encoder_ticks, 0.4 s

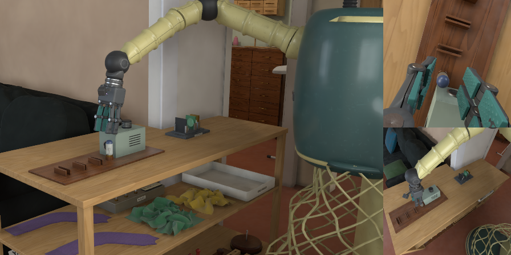R joints 114 14 51 86 120 48 -8, 836 73 869, 11 21 -97, 90 -44 1, 44. Torso joints 577. Base. Camera 282 1478 1230, 17 -96 -23, -98 -18 3
3339,2205,2628,3029,3413,2592,1956,44,577,0,0,2048

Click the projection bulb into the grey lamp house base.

3318,2201,2618,3026,3396,2571,1963,44,577,0,0,2048
